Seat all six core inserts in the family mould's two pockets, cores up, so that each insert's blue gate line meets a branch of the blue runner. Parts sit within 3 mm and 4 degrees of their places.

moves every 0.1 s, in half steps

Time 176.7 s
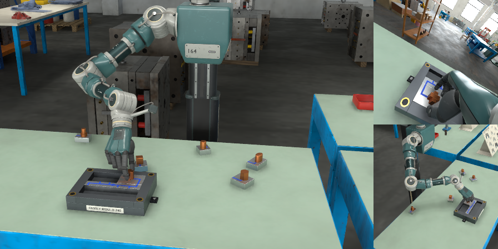C522 R461658547516599494484497401027t515518624i515576625m507543574r490541563l478539558e414611645

R503492503r500500502l501500502
R503480503r500500502
R503470503
R508470504r500499501
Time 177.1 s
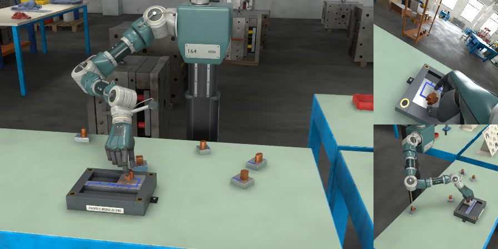C522 R461654547516599494484497401026t515518624i515575625m507543574r490541565l479539559e413610645

R527476511501494502500
R557488522501484504500
R589496534501476504500
R612500545501470504500e520512480
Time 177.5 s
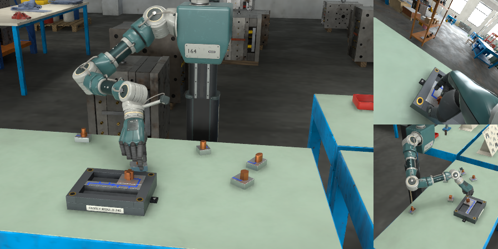C522 R474652552515599496496497400026t515518624i515575625m507543574r490540566l479539559e415611643

R625498552502464506500
R630498553500462506500
R632498552500464506500
R632500552500464506500
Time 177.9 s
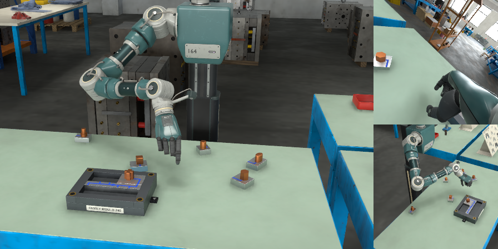C522 R500652563510599500521498402026t515518624i515575625m507543574r490540566l479539559e422615637

R630500553500464506500
R630500553499464504500e558516455
R630498553499464504500
R630498553499464504500
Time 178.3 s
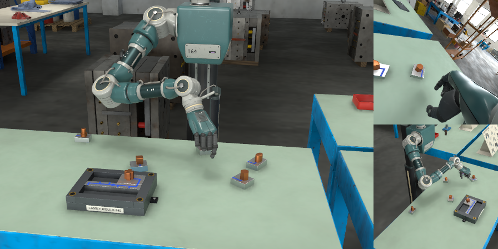C522 R526652574506600502546499411026t515518624i515575625m507543574r490540566l479539559e435619628

R630498555499464504500
R630500555498464505500
R628500554498464505500
R625500552498464505500e593498462
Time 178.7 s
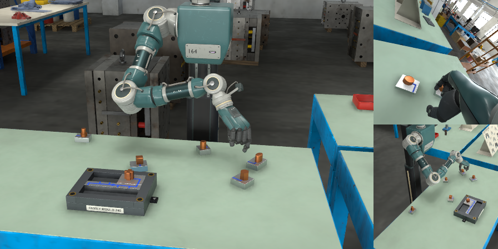C522 R552653585502600502567500426026t515518624i515575625m507543574r490540566l479539559e453622620

R613500546497468503500e584492467
R588500536497474503500
R556510525499484503500
R526524514
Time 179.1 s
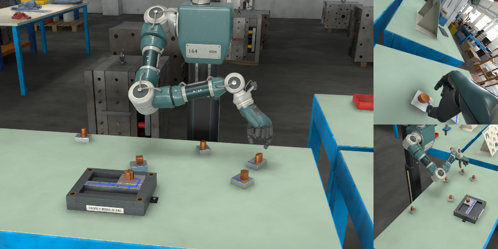C522 R568654591499600500578501437026t515518624i515575625m507543574r490540566l479539559e468621615

R508530505
R501526502
R500516500499500498500
R501508502
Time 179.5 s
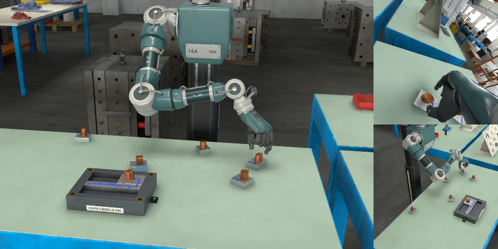C522 R569659592500600500578500437026t515518624i515575625m507543574r490540566l479539559e468623617

hold
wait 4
R502498499
hold
hold
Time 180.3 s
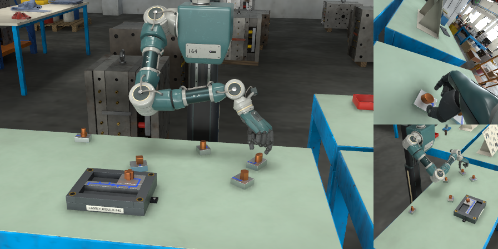C522 R569659591500600500578500437026t515518624i515575625m507543574r490540566l479539559e468623617

hold
R503510501t500504500i500496500
R503520503
R503526503t500504500i500496500
R501524502t500504500i500496500
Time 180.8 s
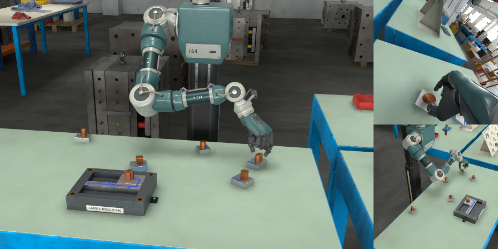C522 R569662591500600500578500437021t515522624i515571625m507543574r490540566l479539559e469624618

R501520502i500496500
R501512502t500503500i500496500
Rt500504500i500496500
R501502502i500496500
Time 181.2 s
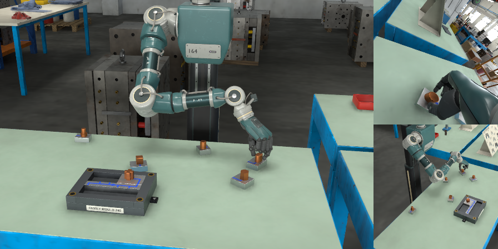C522 R569665591500600500578500437015t515526624i515567625m507543574r490540566l479539559e468625619

Rt500504500i500496500
Rt500504500i500495500
Ri500495500
Rt499500500i500499500
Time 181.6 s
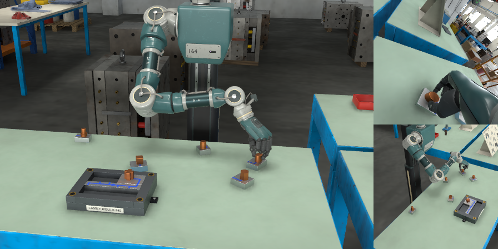C522 R569665592500600500578500437010t515529625i515563626m507543574r490540566l479539559e468625619

Rt501516495i503485494m500500499r500500499l500500499
Rt503531487i506470486m500500497r500500497l500500497
R500498500t505541480i508462478
R501488502m500500497r500500497
R501476502t505540480i508462478m500500497r500500497l501501498
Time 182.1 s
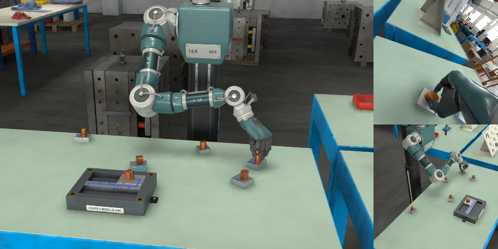C522 R569664591500600500578500437007t515531624i515561625m507543570r490540562l479539556e468625619

R503454501m500500497l501501498
R503440501m500500497r500500497l501501498
R503434501m500500497r500500497l500500498
R503446501
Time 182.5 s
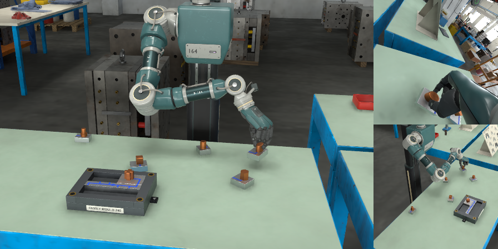C522 R569653591500600500578500437006t515531624i516561625m507544566r491540559l479540554e469622616

R503466501m500500497r500501498l500500498
hold
hold
Rm500501498r499501499l500501499
R499494503
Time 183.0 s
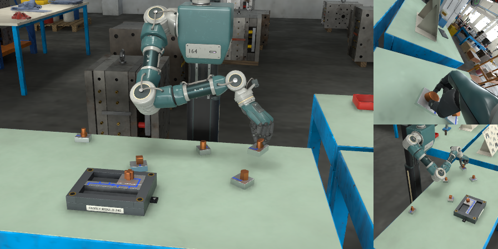C522 R569651591500600500578500437007t515531624i516561625m507544563r490541557l479541552e470621615

R491482499
R480470492500504500500r500501499l500501499e483484489
R449458476497512499500e459480492
R419456463497520499500e434482499
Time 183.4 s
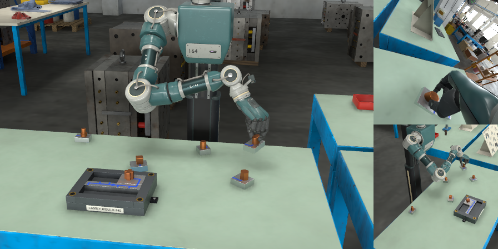C522 R562645588501600499574499433007t515531624i516561625m507545563r490542556l478542551e466619614

R391468452497524499500e412486510
R381484447497526499500e406490523
R376496445496528499500e403490533
R378496444496528499500e409488537
